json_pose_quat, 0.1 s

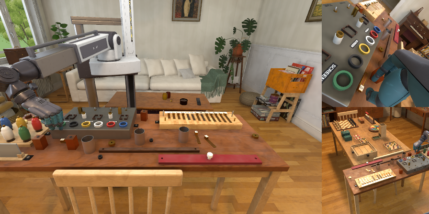R 653 -253 74, 1 2 -100, 37 93 2, 3, tips 16 31 120, 16 63 122, 6 36 84, -9 31 77, -18 32 68. Base. Camera 1284 -46 426, -84 31 -44, 34 94 2
{"arm": {"position": [0.653, -0.253, 0.074], "rotation": [0.005, 0.189, 0.982, 0.012], "gripper": 0.003, "thumb": [0.016, 0.031, 0.120], "index": [0.016, 0.063, 0.122], "middle": [0.006, 0.036, 0.084], "ring": [-0.009, 0.031, 0.077], "little": [-0.018, 0.032, 0.068]}, "base": [0.000, 0.000, 0.000]}

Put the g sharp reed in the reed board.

{"arm": {"position": [0.653, -0.252, 0.055], "rotation": [0.001, 0.182, 0.983, 0.015], "gripper": 0.011, "thumb": [0.015, 0.026, 0.122], "index": [0.015, 0.069, 0.123], "middle": [0.006, 0.036, 0.087], "ring": [-0.009, 0.032, 0.078], "little": [-0.018, 0.033, 0.071]}}
